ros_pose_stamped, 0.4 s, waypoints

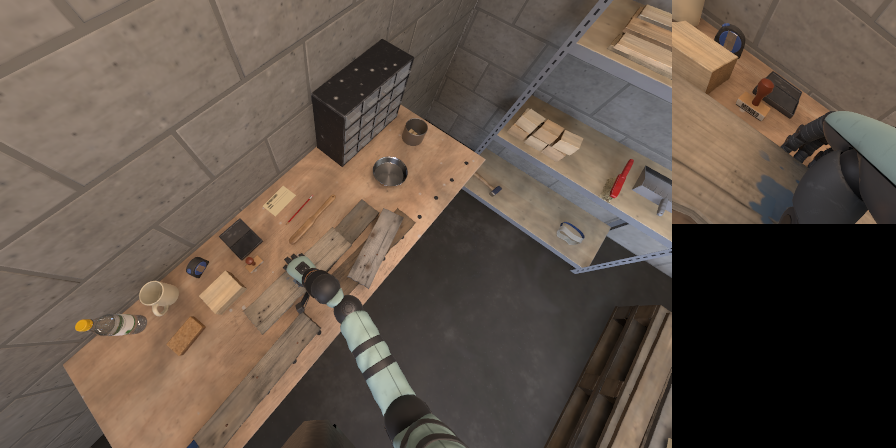R 428 -57 88, 2 4 -100, 100 -1 2, 95, tips 15 -11 123, 25 100 125, 5 100 125, -16 100 122, -38 94 107. Base. Camera 238 -41 953, 25 -26 -93, -73 -68 0
pose: {position: {x: 0.4284, y: -0.0569, z: 0.0881}, orientation: {x: -0.711, y: -0.702, z: -0.024, w: 0.007}}
gripper: {position: 0.0954}
thumb: {thumb_x: 0.0153, thumb_y: -0.0107, thumb_z: 0.1231}
index: {index_x: 0.0253, index_y: 0.0995, index_z: 0.1254}
middle: {middle_x: 0.0050, middle_y: 0.0998, middle_z: 0.1251}
ring: {ring_x: -0.0155, ring_y: 0.0997, ring_z: 0.1219}
little: {little_x: -0.0380, little_y: 0.0941, little_z: 0.1068}
base: {forward: 0.0000, left: 0.0000, turn_left: 0.000}

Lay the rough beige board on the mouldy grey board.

pose: {position: {x: 0.4285, y: -0.0571, z: 0.0892}, orientation: {x: -0.711, y: -0.702, z: -0.023, w: 0.007}}
gripper: {position: 0.0804}
thumb: {thumb_x: 0.0167, thumb_y: 0.0182, thumb_z: 0.1262}
index: {index_x: 0.0244, index_y: 0.0828, index_z: 0.1277}
middle: {middle_x: 0.0050, middle_y: 0.0917, middle_z: 0.1253}
ring: {ring_x: -0.0155, ring_y: 0.0949, ring_z: 0.1227}
little: {little_x: -0.0377, little_y: 0.0942, little_z: 0.1067}
base: {forward: 0.0020, left: -0.0689, turn_left: -0.001}
